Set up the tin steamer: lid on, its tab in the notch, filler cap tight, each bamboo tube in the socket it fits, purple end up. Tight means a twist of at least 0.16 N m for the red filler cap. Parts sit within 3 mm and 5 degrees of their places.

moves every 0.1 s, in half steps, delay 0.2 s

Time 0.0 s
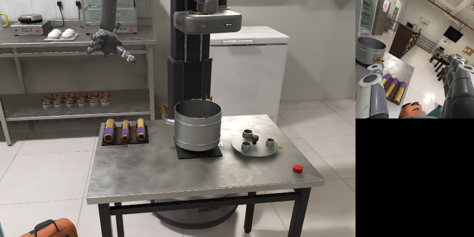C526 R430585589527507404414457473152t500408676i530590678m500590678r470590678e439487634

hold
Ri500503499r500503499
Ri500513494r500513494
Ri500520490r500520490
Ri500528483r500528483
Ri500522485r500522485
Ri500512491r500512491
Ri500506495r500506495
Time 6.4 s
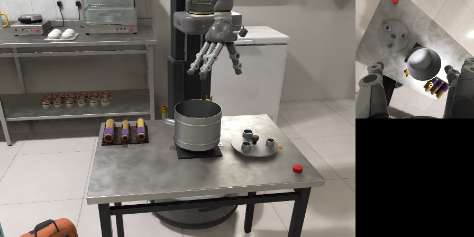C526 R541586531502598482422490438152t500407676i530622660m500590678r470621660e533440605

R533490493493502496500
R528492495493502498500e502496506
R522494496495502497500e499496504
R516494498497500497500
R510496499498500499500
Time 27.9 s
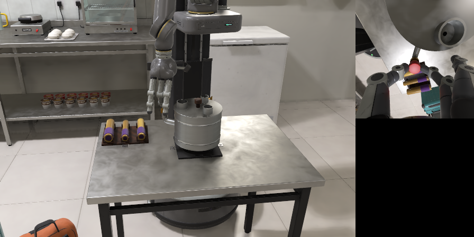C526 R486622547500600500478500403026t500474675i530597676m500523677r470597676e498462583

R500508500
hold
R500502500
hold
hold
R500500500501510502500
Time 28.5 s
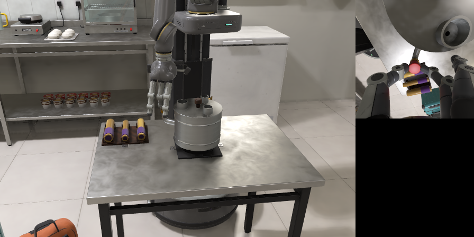C526 R486624547500600500478500403026t500474675i530597676m500523677r470597676e497463582

R500500500501528502500
R500502500500562500500
R500502500500592500500
R500500500500604500500
R500500500498608501500
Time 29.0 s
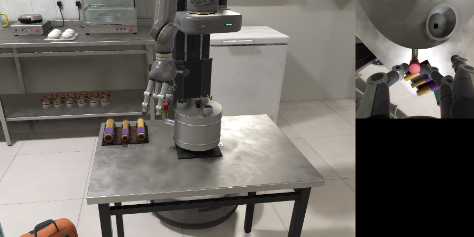C526 R486624547499600500438500422026t500474675i530597676m500523677r470597676e502463580

R501502502498608501500
R501502502500606500500
R500502500500606500500
R502500501500606500500
R501500502500606500500
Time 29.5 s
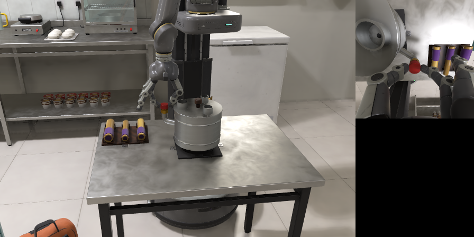C526 R486624547500600500401500515026t500474675i530597676m500523677r470597676e512464576

R502502501500606500500
R502502501500604500500
R502502501500604500500e544514486
R502502501500606500500
R502502501500606500500
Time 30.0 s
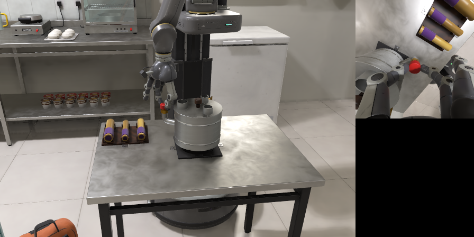C526 R486625548500600500462500592026t500474675i530597676m500523677r470597676e524468572

R502502501500606500500
R502502501500602500500t500516495m500476491
R502502501500584500500t500506499m500491498
R504500499500556500500t500499500m500501500
R502500499499508502500t500498500m500502500
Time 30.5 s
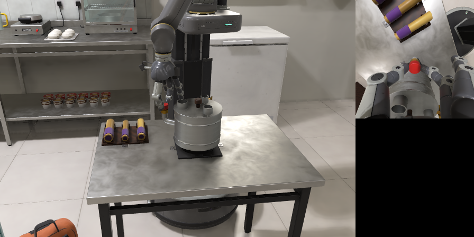C526 R486625548500600500554500584027t500473675i530597676m500524677r470597676e538474568

R502498501495462505500t500498499e475476513
R501496502493428504500m500501500
R499496502492410502500
R499498502494406502500
R500498500494408500500
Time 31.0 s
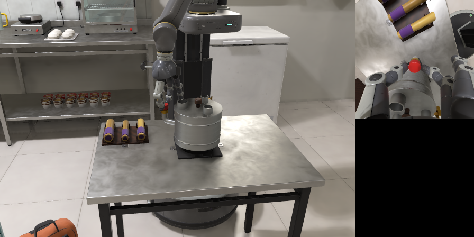C526 R486624548499600495519505598032t500471675i530597676m500526677r470597676e530468571

R498498501493406498500i500502499r500502499
R496498501493402496500
R498500499495398495500
R499500496497396497500i500504498r500504498
R499500498499398498500
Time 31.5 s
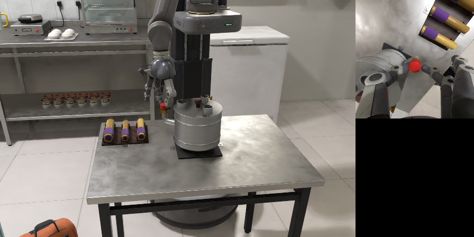C526 R486624548507599491433511573033t500471675i530599675m500527677r470599675e509463577

R500500500500398500500
R499500498500396500500
R501502498502396499500
R501502498502398499500
R501502498502398499500
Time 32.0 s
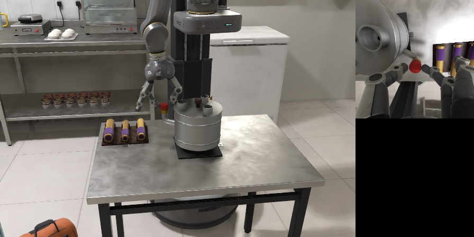C526 R486624547512599502402512482033t500471675i530602673m500527678r470602673e504465577

R500502500500398500500
R500504500500398500500
R502506499501410502500t500502501i500523484m500496500r500523484
R502506499501430502500
R502504499502462499500t500503501m500501501
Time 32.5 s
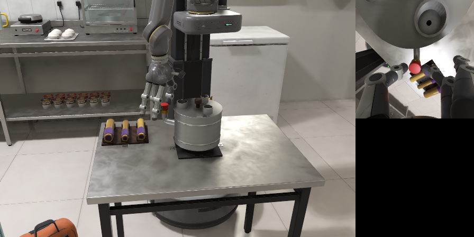C526 R486625547505599511459512409032t500471675i530607671m500527678r470607671e502467577

R500502500502498499500t500499500m500499500
R500502500500540500500t500507498i500499501m500487496r500499501
R500500500500580500500t500516494i500493506m500473489r500493506
R499500502500602500500t500522491m500467485
R499500504500608500500t500521492i500492506r500492506
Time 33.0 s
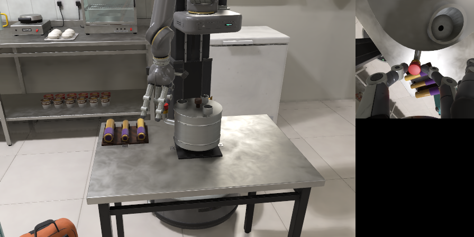C526 R486626547506599510447512416027t500473675i530622660m500524677r470622659e502467576

R499498504500608500500t500521492i500492506m500467486r500492506
R499498504498608501500i500492506r500492506
R501500504498606501500i500492505r500492505
R501500504499606498500i500492505r500492505e500492506
R503498503499608498500i500492505r500492505
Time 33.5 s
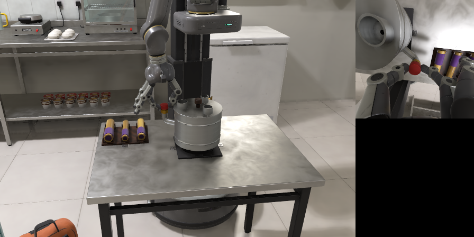C526 R486626547511599500401511503026t500474675i530610669m500524677r470610669e504466576

R503498503499608498500i500492505r500492505
R503500503500606500500
R505500503500606500500
R505498503498608501500
R507498502498608501500
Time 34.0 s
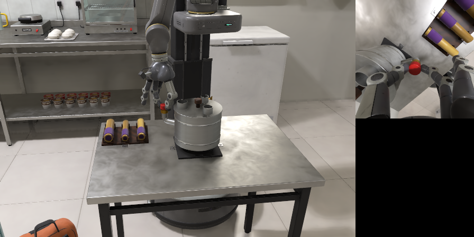C526 R486626548505599490452511587026t500474675i530599675m500524677r470600675e509465576

R506500500500600500500
R506500500500590500500e555506487
R506498498498582501500t500517494i500500499m500473489
R506498498498572501500t500507498i500500499m500489497
R506498498500556500500t500499500i500501500m500501500
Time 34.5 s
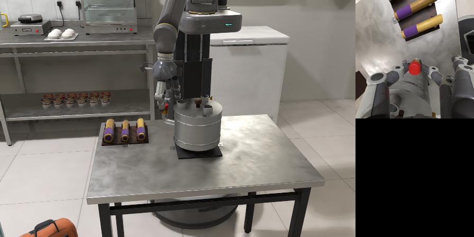C526 R486626548495599489541512590026t500474675i530599675m500523677r470599675e523466573

R504496499500512500500t500498500i500501500m500502500
R501494498500466500500t500498500m500502500
R498494501500434500500
R498496501500418500500
R498496501500410500500
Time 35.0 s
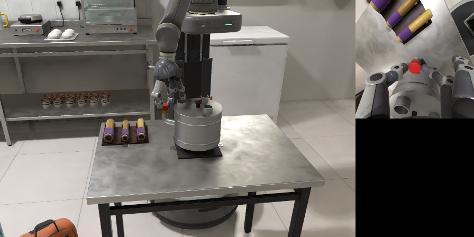C526 R486625548495599489539512591032t500471676i530599675m500526678r470599675e524466573

R498496501500404500500
R498496499500398500500
R498498499499396498500
R498498499499396498500t500500499
R498500499500398500500
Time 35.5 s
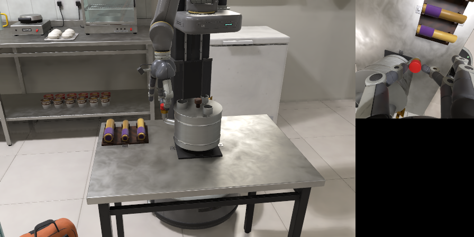C526 R486624548505599490449512585033t500471676i530599675m500527678r470599675e509463577

R499500498500398500500m500499499
R500500500502396499500
R501500498502396499500
R501500498502398499500
R501502498502398499500
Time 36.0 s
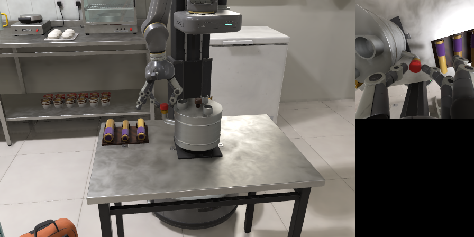C526 R486624547511599499401511502033t500471675i530599675m500527677r470599675e504465578

R499504498502398499500
R502504499502398499500
R502502499500398500500
R502504499500408500500t500502501i500525482m500502501r500526482
R502506499500428500500
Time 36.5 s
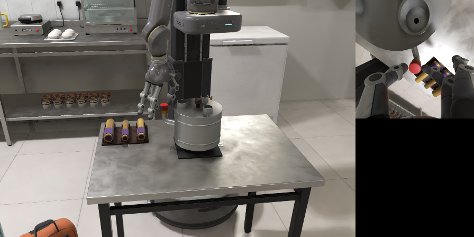C526 R486625547507599510445512418033t500471675i530599675m500527677r470599675e502467577

R501504498500456500500t500502501
R500502500500482500500t500504500
Rt500502500i500502499m500495499r500501499
Rt500508497i500496503m500485495r500497502
R499500498t500516494i500493506m500473490r500493506
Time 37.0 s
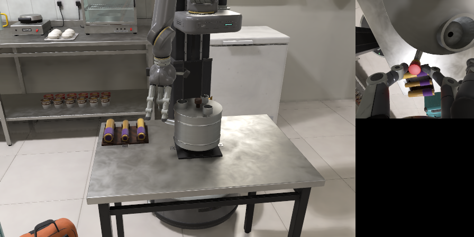C526 R486626547503599512479512403032t500473676i530624657m500528678r470624657e501467576

R500500500500508500500t500521491i500493506m500468486r500492506
R500500500500518500500i500492506m500470487r500492506
R498500501500544500500t500522492i500492506m500469487r500492506
R498498501500578500500i500492506r500492505
R498500501500600500500i500492505r500492505
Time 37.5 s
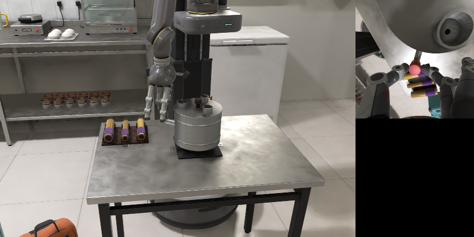C526 R486626547505599511462512408026t500474675i530613666m500524677r470614666e501467576

R499500502500608500500i500492505r500492505
R499500502500608500500i500493504r500492505
R499500502500606500500i500493504r500492505
R499500504499606498500i500494503r500493504e498492507
R501500504499606498500
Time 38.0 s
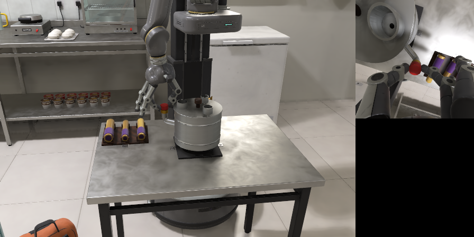C526 R486626547511599502402511483026t500475675i530603673m500524677r470601673e503467576

R501500504500608500500i500496502
R503500503500608500500
R503500503498606501500
R503500505500606500500
R505500503500606500500
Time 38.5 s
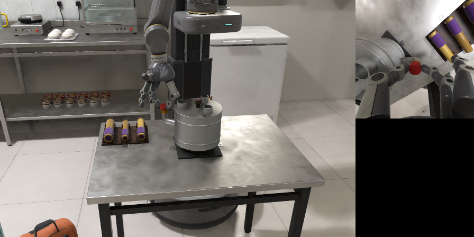C526 R486626547507599491436512576026t500475675i530597676m500525677r470597676e506465577

R507500502500606500500e538498494
R507500502498600501500
R506500500498590501500
R506500500500582500500t500517493i500499500m500474490r500499500
R506500500500570500500t500507498m500490497
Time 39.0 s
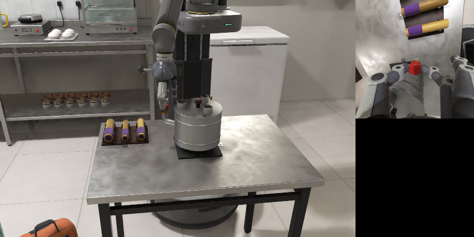C526 R486626548496599488528513595026t500475675i530597676m500524677r470597676e518465574

R506500498500554500500t500499500i500501500m500501500r500501500
R504496499500512500500t500498500i500501500m500502500r500501500
R504494499500466500500t500498500m500502500
R502494499500434500500
R499494502500418500500
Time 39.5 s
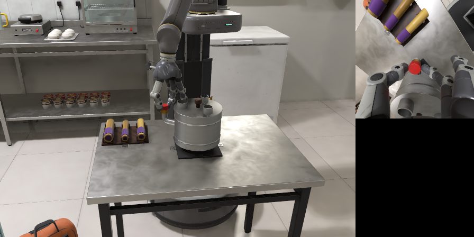C526 R486626548493599490552512584032t500472676i530597676m500527677r470598676e526466573

R498496501500408500500
R498498501500402500500m500499500
R498498499502398499500t500499500i500502499r500502499
R498498499502396499500
R500498500499396498500e455502510
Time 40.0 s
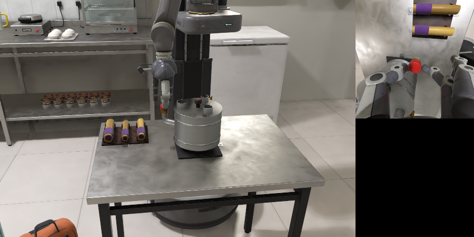C526 R486625548503599489467512594032t500471676i530597676m500527677r470598676e511463577

R498500499499396498500
R497500497500396500500
R501502498502398499500
R502502499502398499500
R499504498502396499500
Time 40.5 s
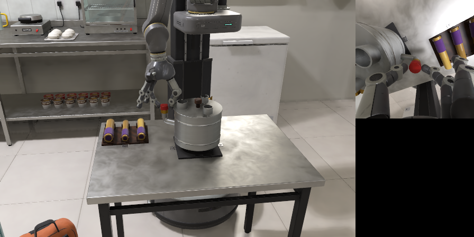C526 R486625547511599497403511522033t500470676i530599675m500527677r470599675e503465578

R499506498502408499500t500504500i500526482m500501500r500525482
R502508499500430500500
R500506500500462500500t500504500
R500502500500500500500t500501500m500498500
R500500500500536500500t500507498i500498501m500487497r500499501
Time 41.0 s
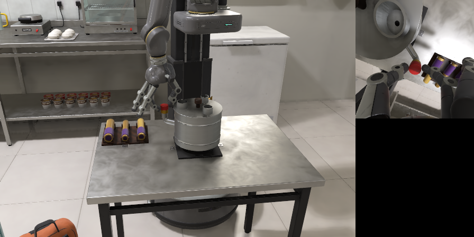C526 R486626547510599506414512450032t500473676i530622659m500528678r470622659e501467576

R500500500500566500500t500515494i500493506m500475491r500495505
R501500502500580500500t500522491i500492506m500468486r500492506
R501500502500584500500i500492506r500492506
R501500502499586498500t500522492i500492506m500468487r500492506e498492507
R501498502498586499500i500492505r500492505
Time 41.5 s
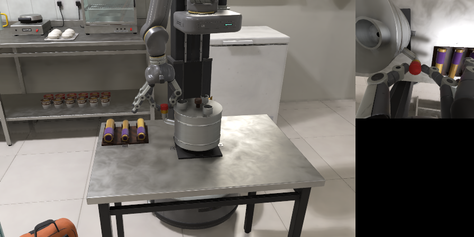C526 R486627547511599500401511507026t500475675i530615664m500525677r470616664e503467576

R501498504498578501500i500492505r500492505
R501500504500564500500i500492505r500492505
R501500502500542500500i500492505r500492505
R501498502500518500500i500492505m500468486r500492505
Ri500493503r500492504
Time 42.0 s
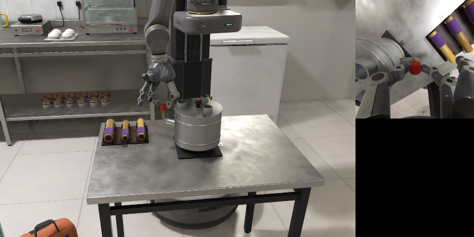C526 R486627547508599492426512566026t500475675i530604672m500525677r470604671e504465577

hold
hold
R501500502499518498500i500498501r500497501
R501500502499538498500
R503498503500544500500
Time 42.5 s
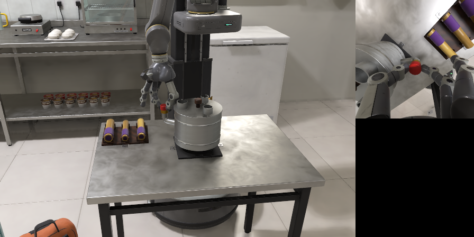C526 R486627547508599491432512572026t500475675i530596675m500525677r470596676e505465577

R503500503500544500500
R502500501500544500500
R502498501500544500500
R502500501498544501500
R502500501498542499500
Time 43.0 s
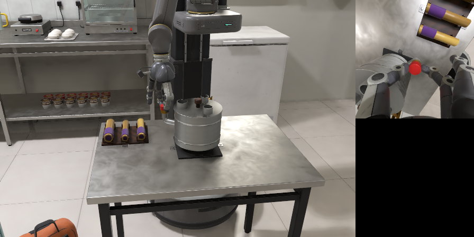C526 R486627548503599489468511594026t500475675i530595676m500525677r470595676e510465576

R500498500500486500500
hold
hold
hold
hold
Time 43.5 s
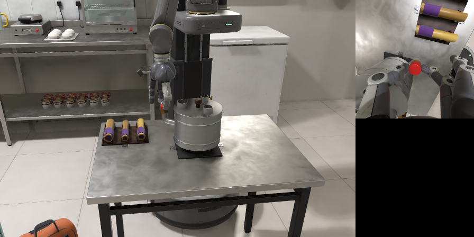C526 R486627547503599489471512595026t500475675i530595676m500524677r470595676e510465576

R502500501499510498500
R503500503499522498500
R505500503499528498500
R505500503500530500500
R505500503500530500500
R504500501500528500500
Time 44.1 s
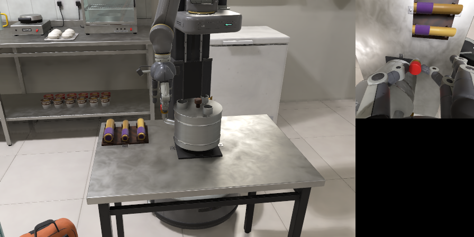C526 R486627548501599488490512599026t500475675i530595676m500524677r470595676e512465575

R504500501499520498500
R504500501498512499500
R500500500500496500500
hold
hold
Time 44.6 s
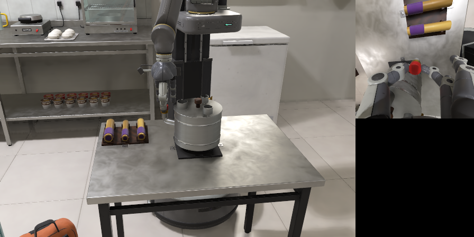C526 R486627548500599488501512599026t500475676i530595676m500524677r470595676e514465575

hold
hold
Rt500516494i500499500m500471488
Rt500502503m500488499r500499501
Rt500473508i500498501m500522508r500498501
Rt500449505i500497501m500544507r500496501
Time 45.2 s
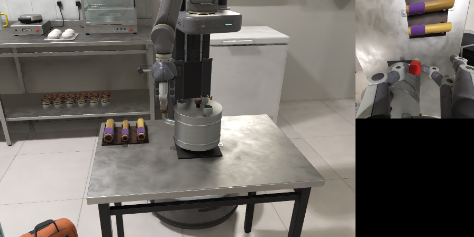C526 R486627548500599489500511599027t500474676i530594676m500524677r470595676e515465575

R501502498500502500500t500442499i500497502m500561500r500497502
Rt500456494r500498501
Rt500474493m500526494
Rt500487495m500511496
hold
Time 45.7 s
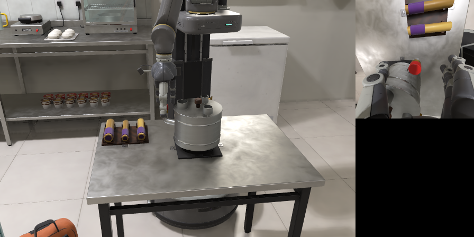C526 R486627548500599489501511599148t500414679i530591678m500586680r470591678e515465574

R500494500t500503498i500493500m500495499r500494500
R501480502t500510499i500488500m500489499r500488500
R500462506500498500500t500510499i500489499m500490499r500489499
R498446517501492502500t500509499i500490499m500490499r500490499
R497446536501482504500t500507500i500489500m500489500r500489500
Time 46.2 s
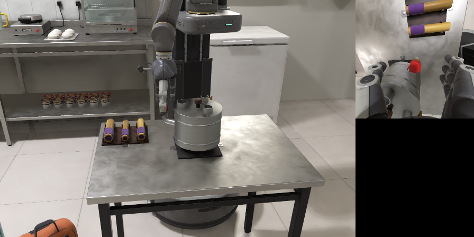C526 R486622548500599488501512599138t500418676i530579679m500579678r470579678e517462577

R492466556502466506500t500507500i500488500m500488500r500488500
R486486562502454506500t500507500i500488500m500488500r500487500
R479496545502450506500t500507500i500489500m500488500r500488500
R479500529502450506500t500507499i500488500m500488500r500488500
R480502518502450508500t500508499i500488500m500488500r500488500
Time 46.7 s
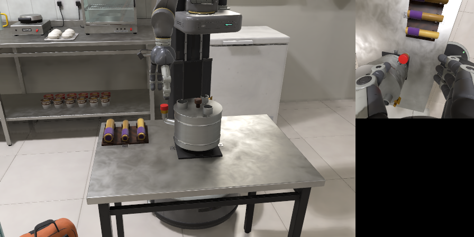C526 R483614561498599489467510594111t500428676i530562678m500562678r470562678e511452588

R477502514502450508500t500509499i500488500m500488500r500488500
R476500511502452508500t500510500i500488500m500488500r500488500
R475500507502452508500t500511500i500488500m500488500r500488500
R476502502502450506500t500512500i500488500m500488500r500488500
R475508500500450506500t500511500i500488500m500488500r500488500
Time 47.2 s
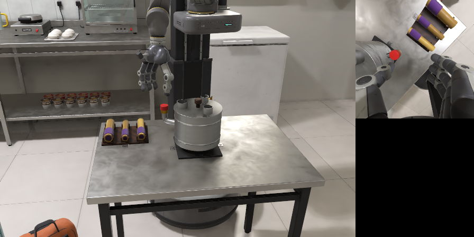C526 R476614564496599489426505568081t500440676i530544678m500544678r470544678e502452592

R472516497500452508500t500512500i500495500m500495500r500495500
R473524491502452508500t500512500i500495500m500495500r500495500
R473536484502450508500t500512500i500496500m500497500r500497500
R473552476500450506500t500512500m500497500
R469568469500454506500t500502500
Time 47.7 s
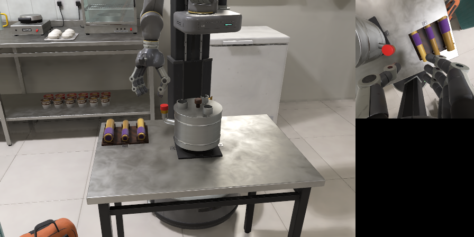C526 R469620562495599488403498525053t500457676i530533678m500533678r470533678e491457592

R472574464500460506500t500507498i500495499m500495499r500495499
R480570464499470504500t500505500i500499500m500499500r500499500
R486556471499482504500t500507499i500497499m500497499r500498499
R491538482499490502500t500500501i500502501m500502501r500502501
R497522488501494502500t500500501i500502500m500502500
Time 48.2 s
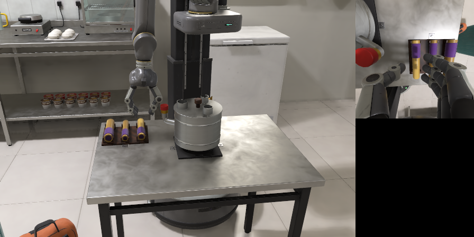C526 R462639554495599487401494491040t500466675i530529678m500530678r470529678e478474583

R498512494
R498508494498498501500i500501500r500501500
hold
R498502501500500500500
hold
